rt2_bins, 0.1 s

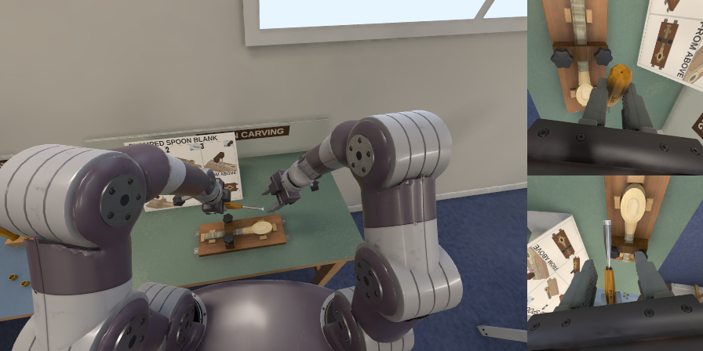R 395 -16 211, 7 50 -86, -93 -29 -24, 52. L 385 136 208, 33 -6 -94, 94 4 33, 23. Base. Head 0 50. Camera 18 0 791, 64 0 -77, 0 -100 0

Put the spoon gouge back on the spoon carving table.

0 128 128 128 128 128 128 114 132 124 127 124 105 128 255 128 128 128 128 128
